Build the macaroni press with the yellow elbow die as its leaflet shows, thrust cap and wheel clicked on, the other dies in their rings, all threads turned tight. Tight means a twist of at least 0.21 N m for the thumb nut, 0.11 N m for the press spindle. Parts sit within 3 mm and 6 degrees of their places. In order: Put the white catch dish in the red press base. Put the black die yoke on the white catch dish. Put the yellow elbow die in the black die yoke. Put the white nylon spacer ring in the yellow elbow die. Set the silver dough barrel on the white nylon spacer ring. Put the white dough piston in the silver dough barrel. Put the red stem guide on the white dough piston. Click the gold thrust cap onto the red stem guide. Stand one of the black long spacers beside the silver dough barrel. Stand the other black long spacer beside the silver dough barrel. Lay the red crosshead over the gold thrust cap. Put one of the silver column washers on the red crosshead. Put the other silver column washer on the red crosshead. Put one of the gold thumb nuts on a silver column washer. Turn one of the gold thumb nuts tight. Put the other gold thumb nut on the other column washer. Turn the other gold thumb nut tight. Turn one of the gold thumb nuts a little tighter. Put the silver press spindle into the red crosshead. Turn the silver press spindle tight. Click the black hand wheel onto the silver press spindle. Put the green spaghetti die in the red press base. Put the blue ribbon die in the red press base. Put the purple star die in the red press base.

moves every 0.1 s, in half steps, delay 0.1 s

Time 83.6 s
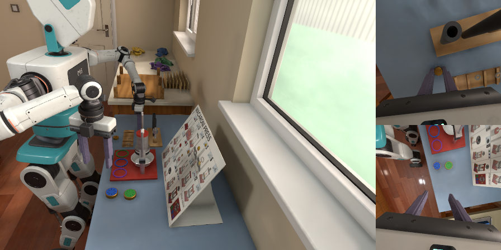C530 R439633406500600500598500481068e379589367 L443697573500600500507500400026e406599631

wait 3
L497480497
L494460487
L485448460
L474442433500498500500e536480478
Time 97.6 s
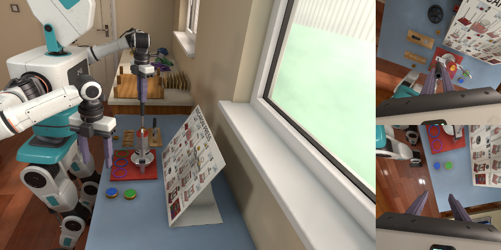C530 R439633406500600500598500481068e379589367 L459618505501600500564499423019e438563577

hold
L499506498
hold
hold
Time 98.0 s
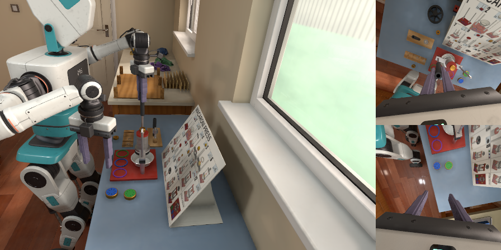C530 R439633406500600500598500481068e379589367 L459618505501600500564499423019e438563576

hold
L496506498
L497506497
hold
L502500499
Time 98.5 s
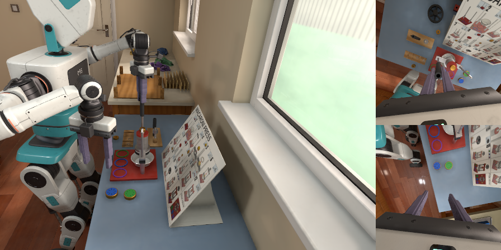C530 R439633406500600500598500481068e379589367 L458619505500600500564500423019e438563576

L504500499
L503500500
L501500502
L500498503
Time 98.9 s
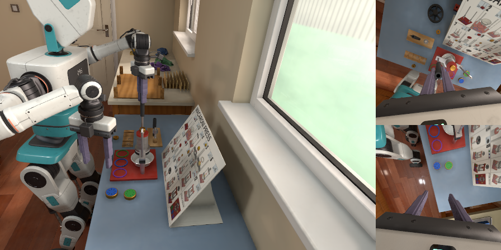C530 R439633406500600500598500481068e379589367 L459619505500600500563500423019e438563576

L498498504
hold
L497500500
L499500498
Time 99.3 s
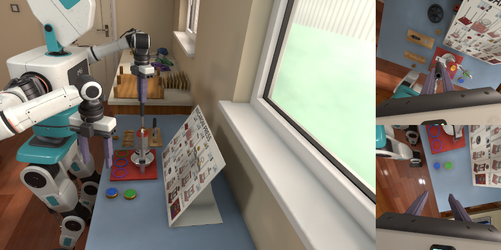C530 R439633406500600500598500481068e379589367 L458619505500600500564499423019e438563577

L500500497
L502500499
hold
hold
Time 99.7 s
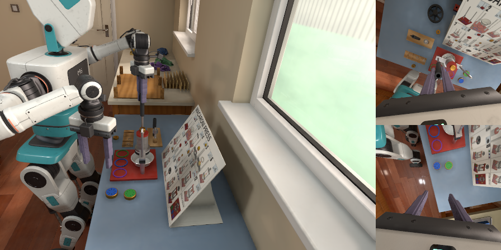C530 R439633406500600500598500481068e379589367 L458619505500600500564500423019e438563576

L500520500
L500542500
L500566500
L500582500
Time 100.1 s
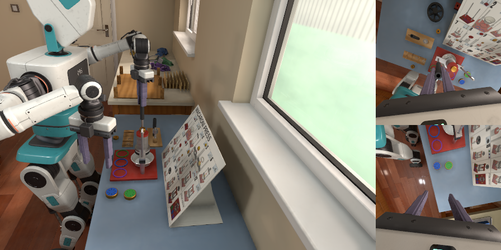C530 R439633406500600500598500481068e379589367 L458627505500600500564500423019e439567577

L500590500
L500588500
L500572500
L500552500
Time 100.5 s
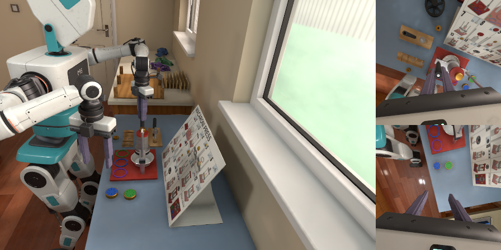C530 R439633406500600500598500481068e379589367 L458646505500600500564500423019e441576578

L500532500
L500520500
L500510500
hold
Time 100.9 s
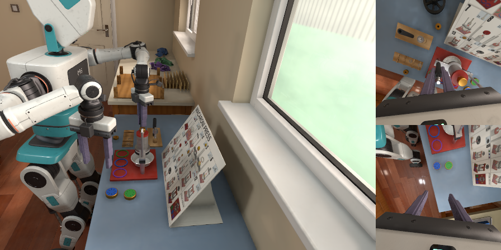C530 R439633406500600500598500481068e379589367 L458651505500600500564500423019e442578578

hold
L500502500500500500513
hold
hold
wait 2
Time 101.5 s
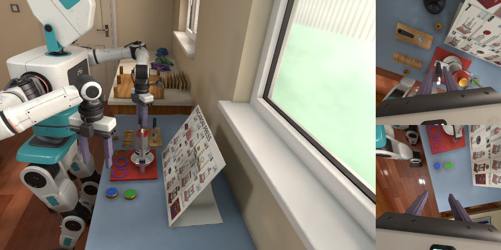C530 R439633406500600500598500481068e379589367 L458651505500600500564500423032e442578578

hold
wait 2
L500486500
L500470500
L500446500
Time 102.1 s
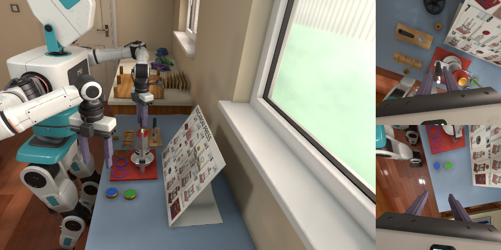C530 R439633406500600500598500481068e379589367 L458648505500600500564500423032e442577578

L500430500
L500422500
L500426500
L500444500
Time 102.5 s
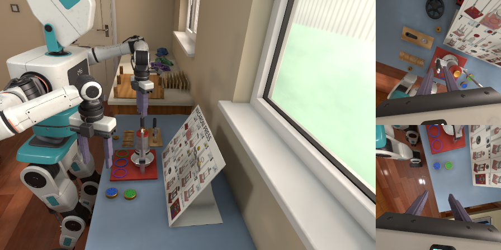C530 R439633406500600500598500481068e379589367 L458632505500600500564499423032e440569578

L499466498
L500484500
hold
hold
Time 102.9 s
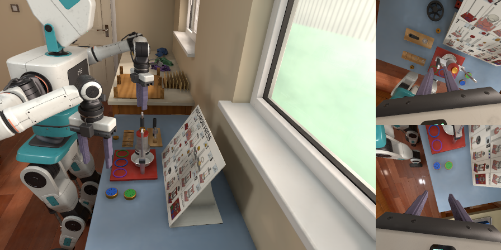C530 R439633406500600500598500481068e379589367 L458627505500600500564500423032e439567577

hold
B502500495
B507500481
R500500497 B513500463
L502502496 B517499451
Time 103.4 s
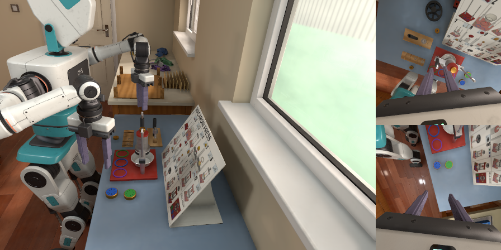C530 R437633403500600500597500477068e374589365 L460627501501600500561499420032e446567572

R500502497 B518499450
B514499460
B508500478
R500498503
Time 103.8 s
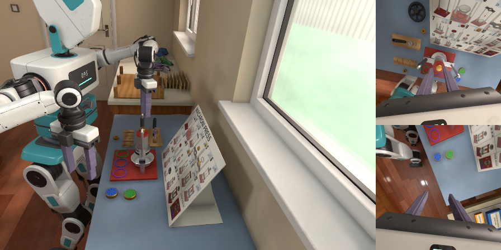C530 R429634391500600500593500464068e363589364 L466627486500600500549500413032e460567560

L498498504
hold
R500500500
L502500499
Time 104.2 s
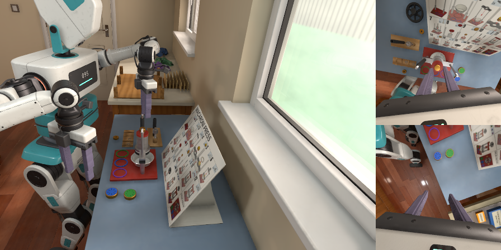C530 R429633392500600500593500464068e363589364 L466627486500600500549500413032e459567561

hold
hold
L500500503
L501500520
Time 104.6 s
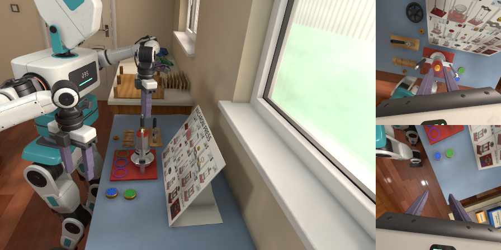C530 R429633392500600500593500464068e363589364 L466627486500600500549500413032e459567561

L502500543
L504502576500498500500
L504506601500496500504
L503528612500496500500
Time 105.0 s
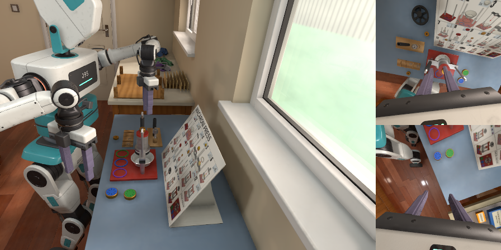C530 R429633392500600500593500464068e363589364 L467627501501600499551499414032e458569576

L503552612501496502506
L505568608503496503500
L504574604501496502500
L503576602501496502500
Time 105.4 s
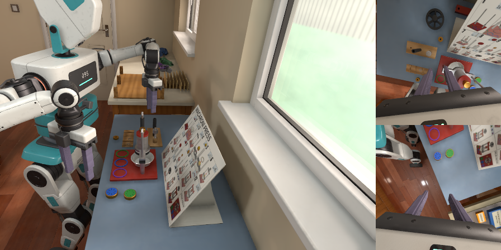C530 R429633392500600500593500464068e363589364 L468641525500600499553499415038e451578599

L503576602503496500500
L503572597503496500500
L504564588e443528566
L503548566500498500500e455516546
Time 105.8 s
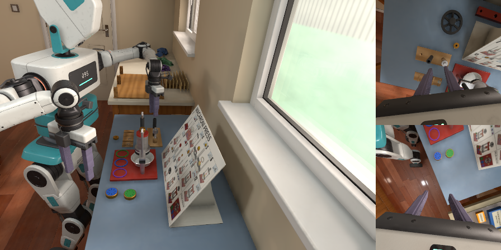C530 R429633392500600500593500464068e363589364 L468657547500600500555500417038e439587616

L501530541
L501514520
hold
hold
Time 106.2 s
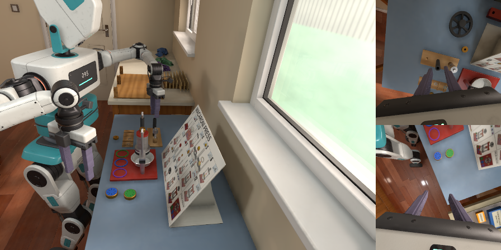C530 R429633392500600500593500464068e363588364 L468661552500600500556500417038e435588620

L501516502
L500536503
L498552501
L500560500
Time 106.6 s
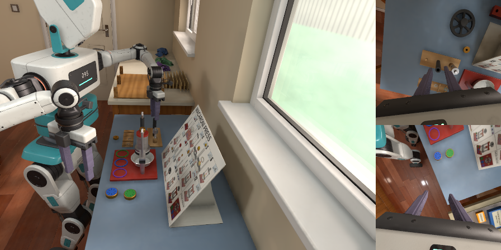C530 R429633392500600500593500464068e363588364 L468668553500600500556500417038e436591620

L500550500
L500532500500500500462
L500516500
hold
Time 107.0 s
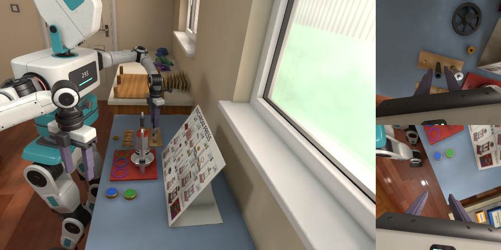C530 R429633392500600500593500464068e363588364 L468676553500600500556500417038e437594619

hold
hold
hold
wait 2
L500482500
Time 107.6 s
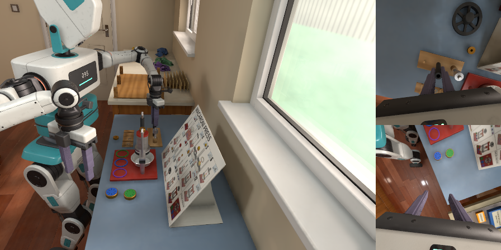C530 R429633392500600500593500464068e363588364 L468676553500600500556500417018e436594619

L500462500
L500436497
L501416492
L506406474e517460483
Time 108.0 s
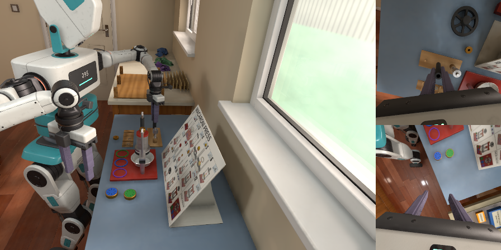C530 R429633392500600500593500464068e363588364 L468665552500600500556500417018e436590620

L513406453
L515414435500498500500
L515426422500496500500
L513436410
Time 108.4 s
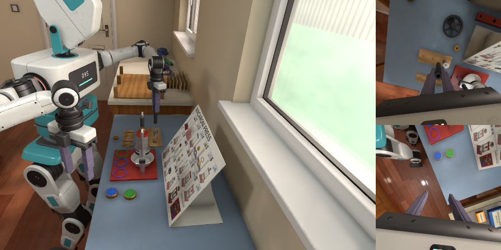C530 R429633392500600500593500464068e363589364 L471646541500600500557500418018e445581609

L511442404500498500500
L507446403500496500500
L503448401499496498500
L498448402499496498500e525458411
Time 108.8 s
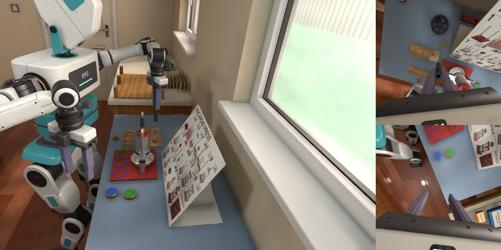C530 R429633392500600500593500464068e363589364 L473633520500600501559501419018e455573589

L494446403499496498500
L488446403500496500500
L486448402498496501500
L481448403497496500500
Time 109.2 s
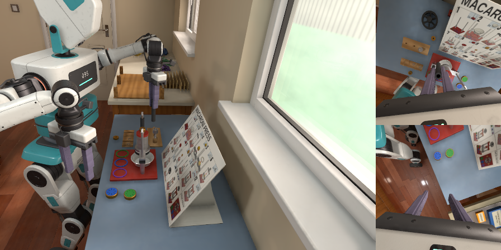C530 R429633392500600500593500464068e363589364 L471621498499600501561501421018e458564568

L475448406
L471454410499498498500
L469464414
L476484434500498500500
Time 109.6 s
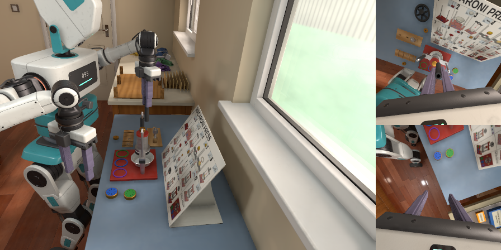C530 R429633392500600500593500464068e363589364 L466610478499600501563501422018e455558548

L485502458
L493506480
hold
hold
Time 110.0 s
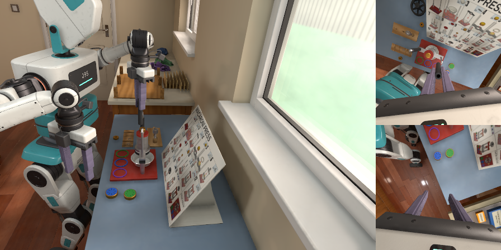C530 R429633392500600500593500464068e363589364 L463610470499600501563501423018e453558542

hold
L508508491499500498500
L516514481
L513518484
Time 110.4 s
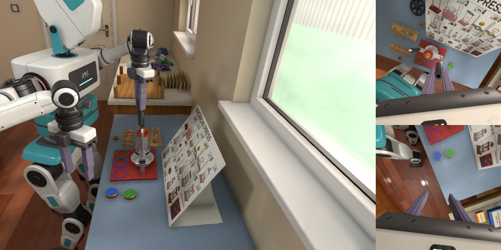C530 R429633392500600500593500464068e363589364 L464611468500600500563500423018e453559540

L506520492
L502520499
L500520500
L500522500
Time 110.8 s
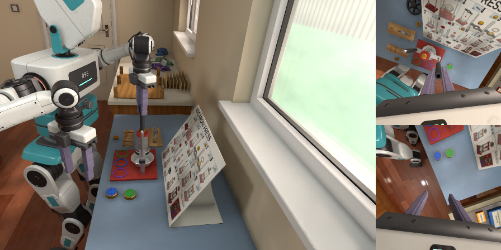C530 R429633392500600500593500464068e363589364 L465615467500600500563500423018e454561540

L500520500
L500512500
hold
hold
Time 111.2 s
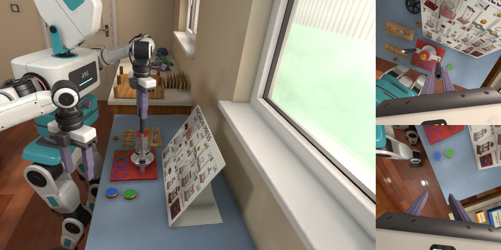C530 R429633392500600500593500464068e363589364 L465619467500600500563500423018e455563540

hold
L500518500
L500540500
L500564500
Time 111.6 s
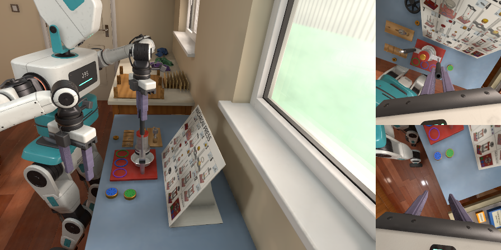C530 R429633392500600500593500464068e363589364 L465623467500600500563500423018e456564541

L501582502
L500590500
L500588500
L500572500
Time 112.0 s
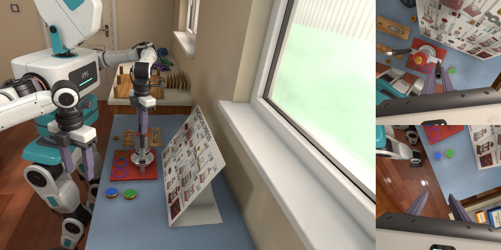C530 R429633392500600500593500464068e363589364 L465642467500600500563500423018e459573542

L500550500
L500532500
L500522500
hold
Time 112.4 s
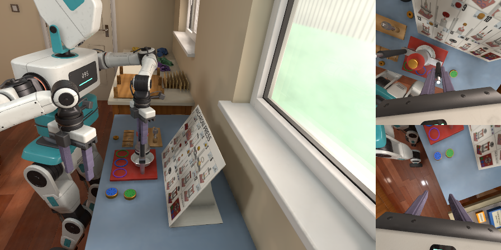C530 R429633392500600500593500464068e363589364 L465651467500600500563500423018e460577542

L500502500
hold
hold
L500502500500500500514
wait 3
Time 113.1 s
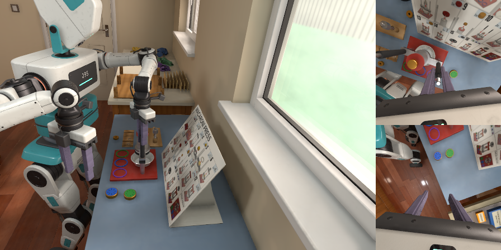C530 R429633392500600500593500464068e363589364 L465651467500600500563500423018e460577542

hold
hold
hold
hold
L500478500
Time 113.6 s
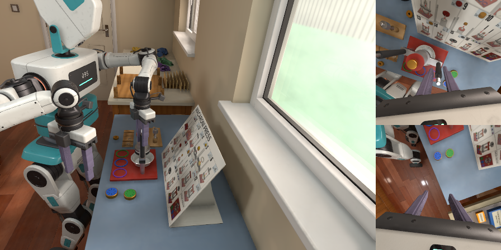C530 R429633392500600500593500464068e363589364 L465651467500600500563500423032e460577542

L500450500
L500418500
L498394504
L501388526502506499500
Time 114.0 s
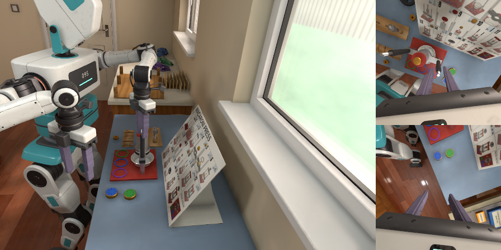C530 R429633392500600500593500464068e363589364 L465634467500600500563500423032e458569542

L503400553505514496514
L505440590508528491500
L508484619511542488500
L512506632511552485500
